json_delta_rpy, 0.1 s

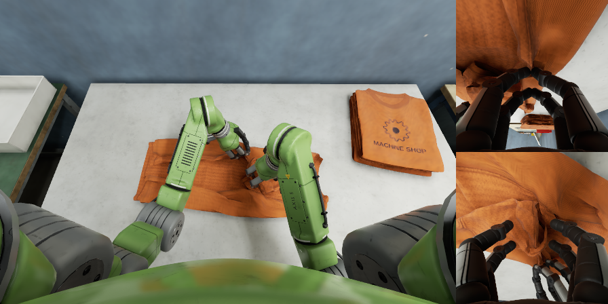R 332 -118 80, 8 5 -100, -32 95 2, 53, tips 18 -35 147, 18 35 147, -18 35 146, -18 -35 147. L 443 -53 50, 0 -47 -88, 100 -1 0, 0, tips 18 5 148, 18 -10 148, -18 -4 148, -18 5 147. Base. Head 0 63. Camera 95 -1 723, 45 0 -89, 0 -100 0

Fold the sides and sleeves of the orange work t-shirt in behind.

{"right": {"position": {"x": 2.9, "y": 5.9, "z": -1.6}, "rotation": {"roll": 0.1, "pitch": 0.2, "yaw": -0.8}, "grip": 0.41}}
